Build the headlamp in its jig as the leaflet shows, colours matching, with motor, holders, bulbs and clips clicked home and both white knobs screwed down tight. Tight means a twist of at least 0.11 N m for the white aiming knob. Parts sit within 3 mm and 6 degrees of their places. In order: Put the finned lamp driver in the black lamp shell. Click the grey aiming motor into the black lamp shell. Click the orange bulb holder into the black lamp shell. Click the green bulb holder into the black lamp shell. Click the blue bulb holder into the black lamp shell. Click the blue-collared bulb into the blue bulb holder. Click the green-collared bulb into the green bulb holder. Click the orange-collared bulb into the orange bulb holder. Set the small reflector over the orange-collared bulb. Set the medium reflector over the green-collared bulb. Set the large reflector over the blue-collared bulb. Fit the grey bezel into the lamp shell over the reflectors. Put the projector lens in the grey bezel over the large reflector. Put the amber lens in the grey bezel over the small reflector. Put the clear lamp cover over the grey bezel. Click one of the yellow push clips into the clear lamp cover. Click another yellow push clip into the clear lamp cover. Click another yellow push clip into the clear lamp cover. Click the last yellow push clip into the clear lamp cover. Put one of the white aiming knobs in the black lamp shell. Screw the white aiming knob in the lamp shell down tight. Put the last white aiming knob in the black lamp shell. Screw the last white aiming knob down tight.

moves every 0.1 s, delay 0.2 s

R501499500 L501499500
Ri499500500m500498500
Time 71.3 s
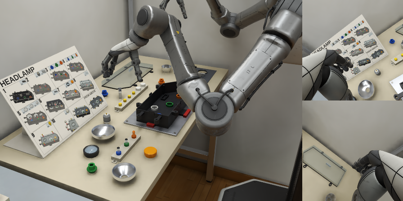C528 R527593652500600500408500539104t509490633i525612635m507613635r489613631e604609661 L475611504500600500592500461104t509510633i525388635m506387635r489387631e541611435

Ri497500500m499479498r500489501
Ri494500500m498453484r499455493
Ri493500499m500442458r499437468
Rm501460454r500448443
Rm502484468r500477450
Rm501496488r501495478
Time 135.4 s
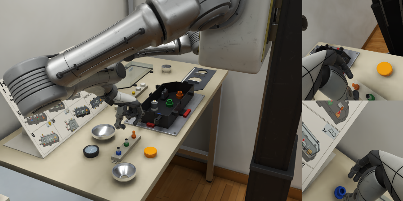C528 R443655590500600500410500543036t514525634i525577636m507577635r489543571e554606587 L476654484500600500418500442017t516474623i518428624m507453579r489456571e440570393

L485502474499496500500t500498500m500500501r500499500
L492501485499497500500r500500501
L497500494r500500501
hold
hold
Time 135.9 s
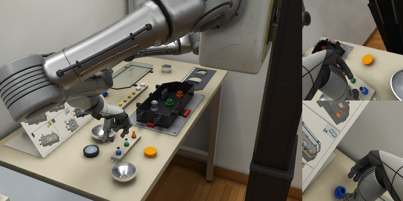C528 R443655590500600500410500543036t514525634i525577636m507577635r489543571e554606587 L469655472501600500422501437014t516471622i518428624m507453580r489457571e442564381

hold
hold
L502500501
hold
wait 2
R501507500
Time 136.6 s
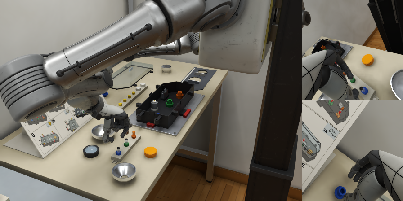C528 R443655590500600500410500543036t514525634i525577636m507577635r489543571e554606587 L469656472500600500422500437014t516471622i518428624m507453581r489457571e442565382

R502515500
R502522500
R501524500t501503500i500497500m500498500
R501521499t501507500i500494500m500494500
R502515500t502510500i500491500m500491500
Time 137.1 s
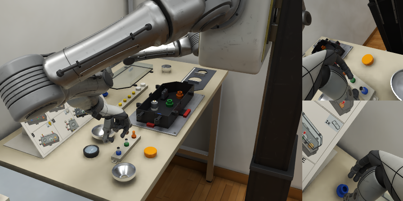C528 R443662590501600500409501543036t514525634i525577636m507577635r489543571e554608585 L469656472500600500422500437014t516471622i518428624m507453581r489457571e442565382

R502508499t502511500i500490500m500490500
Rt501504500i500494500m500494500
Rt500499500i500499500m500495500
R501500500t501506498i500496499m500499499
Rt501514496i499493498m500497498r500500497
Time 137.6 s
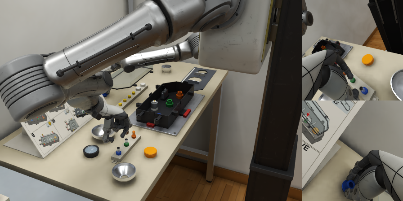C528 R443667590500600500409500543017t516534635i526567636m507566636r489543571e554609583 L469656472500600500422500437014t516471622i518428624m507453581r489457571e442565382

Rt502520494i499491497m500494497
Rt502519494i498491497r500500497
Rt502518494i498489496m499493497r500500497
R501498500t502517494r500500497
R503493499t501517494r500500497
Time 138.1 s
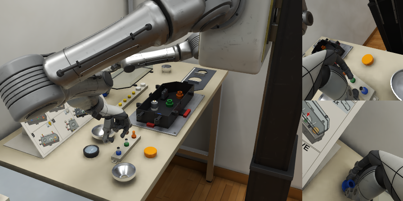C528 R443668590500600500410500543014t516537634i526567636m507565635r489543568e554609583 L469656472500600500422500437014t516471622i518428624m507453581r489457571e442565382

R507487497t501516495i498488496r500501497
R517484491500499501500t501516495r500501497
R528482486500497500500t501516495r500501497e525498510
R538480481500493500500t501516495e534495514
R543478477500488500500t501516495r500501498
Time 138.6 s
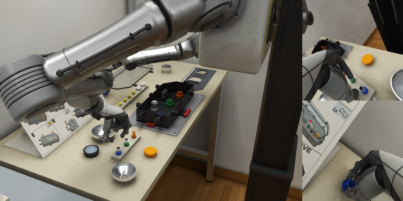C528 R447663588500600500409500542013t516537634i526567636m506565635r489544563e561609585 L469656472501600500422500437014t516471622i518428624m507453581r489457571e442565382

R545478474500482499500t501516495
R544479473500478499500t501516495m500495498r500502499
R542479473499474499500t501516495
R541481472499471499500t501516495
R538483473499469499500t501516495
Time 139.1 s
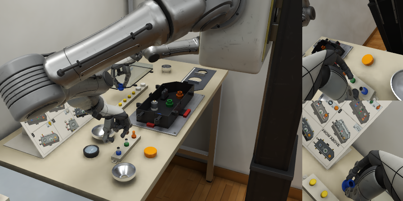C528 R469652576499600501401499515013t516537634i526567636m506565635r489546560e582602595 L469656472500600500422500437014t516471622i518428624m507453581r489457571e442564382

R534484474499468499500t501516495
R530486475499468499500t501516495i497488496
R527488476499468499500t501516495
R525490476498468499500t501516495
R523491476498467499500t501516495
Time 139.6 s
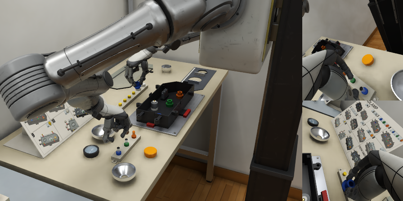C528 R485645564500600501406500467013t516537634i526567636m506565635r489547560e589587606 L469656472500600500422500437014t516471622i518428624m507453581r489457571e442564382

R522492477499467499500t501516495
R520493477499468500500t501516495
R518496477499468500500t500516495
R516498477499468499500t500516495
R514500477499467499500t500516495i498487496
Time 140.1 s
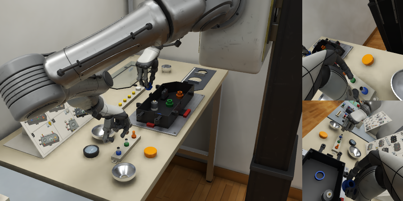C528 R496641552499600501439500421013t516537634i525567636m506565635r489547560e584570616 L469656472500600500422500437014t516471622i518428624m507453581r489457571e442564382

R512502477499467499500t500516495
R510505478500468499500t500516495
R508508480500468499500t500516495
R505513482500468499500t500516495
R503516486500468499500t500516495
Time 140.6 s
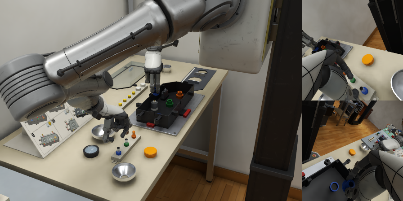C528 R504642540499600500497500400013t516537634i526567636m506565635r489547560e565567617 L469656472500600500422500437014t516471622i518428624m507453581r489457571e442564382

R502520491500473499500t500516495
R501521495500479500500t500516495
R501521498500488500500t500516495
R501518500t500516495
R501511500t500516495
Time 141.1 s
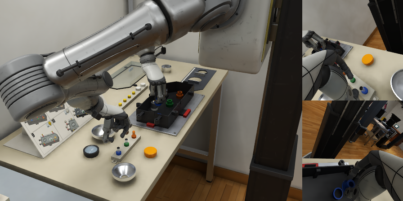C528 R505652534500600500542500409013t516537634i526567636m506565635r489547560e551573611 L469656472500600500422500437014t516471622i518428624m507453581r489457571e442564382

Rt499516495m501495499
Rt499516495
Rt499516494
R501500499t499517494
R501506499t499517495
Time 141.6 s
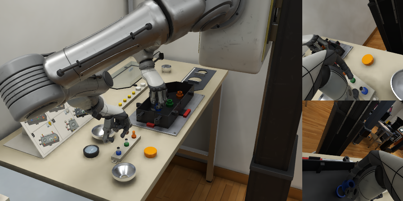C528 R505656535500600500544500410013t516536634i526567636m507565635r489547560e550575610 L469656472500600500422500437014t516471622i518428624m507453581r489457571e442564382

R500512499t499516495
R500513499t499517495
R501511500t499517495
R501509500t499517495
R501507500t499517494
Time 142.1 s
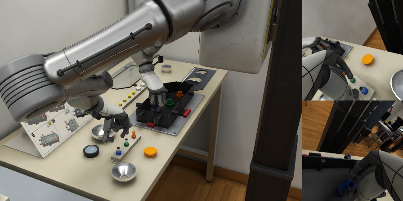C528 R504660534500600500544500410013t516536634i526567636m507565635r489547560e550577609 L469656472500600500422500437014t516471622i518428624m507453581r489457571e442564382

Rt499517494
R501501499t499517494
Rt499517494
Rt499517495
Rt499518493i498487495m500495497
